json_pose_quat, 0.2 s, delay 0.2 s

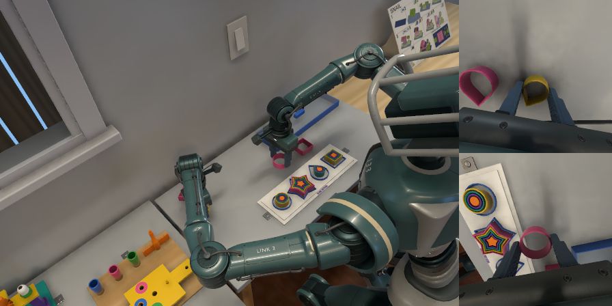R 424 50 79, 0 0 -100, 100 -1 0, 53. L 489 345 24, -1 0 -100, -97 24 1, 44. Base. Camera -140 649 963, 57 -40 -71, -66 -75 -10
{"right": {"position": [0.424, 0.050, 0.079], "rotation": [0.000, 0.710, 0.704, -0.001], "gripper": 0.053}, "left": {"position": [0.489, 0.345, 0.024], "rotation": [0.002, 0.616, -0.788, -0.002], "gripper": 0.044}, "base": [0.000, 0.000, 0.000]}

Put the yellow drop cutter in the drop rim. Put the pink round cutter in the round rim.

{"right": {"position": [0.361, 0.113, 0.078], "rotation": [-0.001, 0.710, 0.704, -0.002], "gripper": 0.049}, "left": {"gripper": 0.040}}
